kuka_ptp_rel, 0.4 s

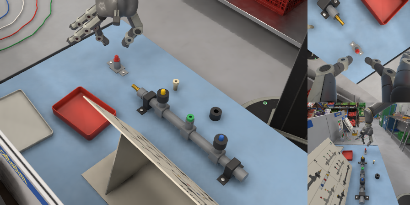R joints 53 58 -8 63 -10 65 -14, 454 -611 114, 3 -7 -100, 43 -90 8, 35, tips 0 -30 176, 30 123 159, 0 28 178, -30 124 158. Torso joints 857. Camera 1212 -143 865, -60 -27 -76, -43 90 3

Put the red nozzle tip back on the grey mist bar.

GRIP(121.3)
SET_thumb({thumb_x 0.0, thumb_y -52.6, thumb_z 3.3})
SET_index({index_x 0.0, index_y -24.8, index_z 17.3})
SET_middle({middle_x 0.0, middle_y 49.8, middle_z 2.9})
SET_ring({ring_x 0.0, ring_y -28.1, ring_z 18.3})
